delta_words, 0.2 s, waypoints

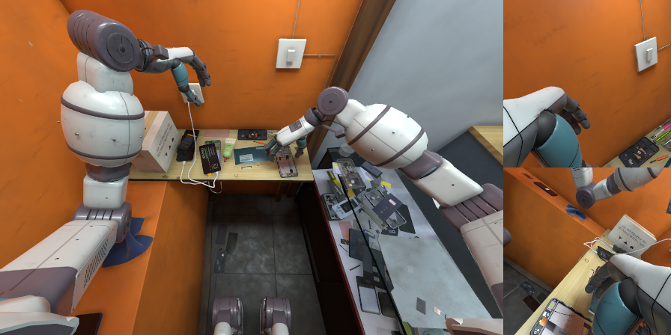R 133 533 411, 0 100 0, -99 0 -12, 82, tips 21 7 153, 30 109 155, 6 110 155. L -164 314 508, 30 94 13, -20 20 -96, 66, tips 21 -15 153, 30 -101 155, 6 -101 154. Camera 1358, 0 83 55, 100 0 0

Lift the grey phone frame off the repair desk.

R right 2 down 2 tipaway 0 open 1t500500500i500500500m500501500 L left 1 down 1 tipaway 0 close 1t500500500i500500500m500500500
